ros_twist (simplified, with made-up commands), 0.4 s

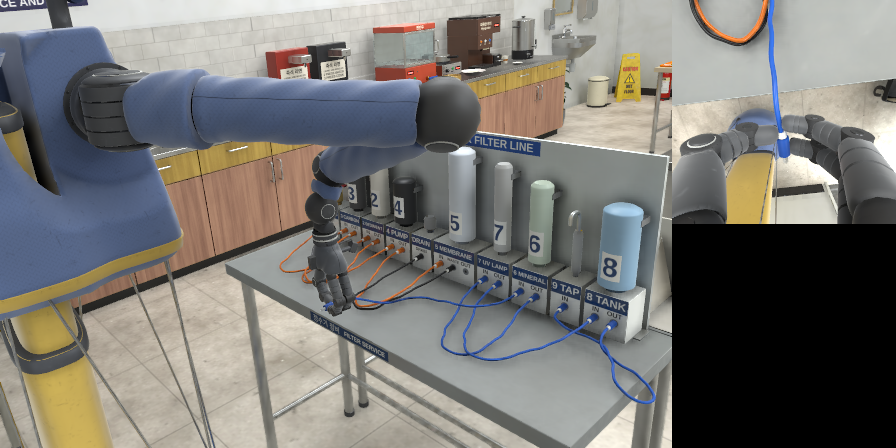R 469 -257 78, 2 -2 -100, -10 -99 1, 5, tips 0 -17 159, 15 6 160, -15 16 160. Camera -225 -1323 788, 52 77 -36, 81 -59 -8

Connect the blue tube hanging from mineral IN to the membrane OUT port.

twist: {linear: {x: 0.003, y: 0.000, z: 0.006}, angular: {x: 0.01, y: 0.00, z: -0.07}}
gripper: {position: 0.000}
thumb: {thumb_x: 0.000, thumb_y: 0.000, thumb_z: 0.000}
index: {index_x: 0.000, index_y: 0.000, index_z: 0.000}
middle: {middle_x: 0.000, middle_y: 0.000, middle_z: 0.000}
